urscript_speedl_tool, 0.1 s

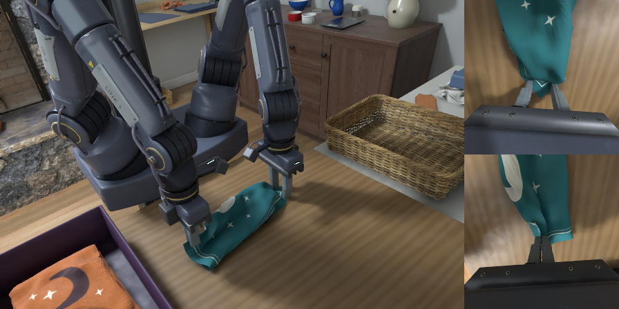R -132 518 479, 0 100 0, 61 0 -79, 2. L 66 543 646, 0 100 0, -55 0 83, 35. Base. Camera 558, -6 55 83, 100 10 0

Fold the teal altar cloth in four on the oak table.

speedl(in_tool([0.000, 0.000, 0.000, 0.00, 0.00, 0.00]), a=5) # right
rq_move(253) # right
speedl(in_tool([0.010, 0.003, 0.017, 0.00, 0.00, 0.00]), a=5) # left
rq_move(175) # left
set_base([0.000, 0.000, 0.00])
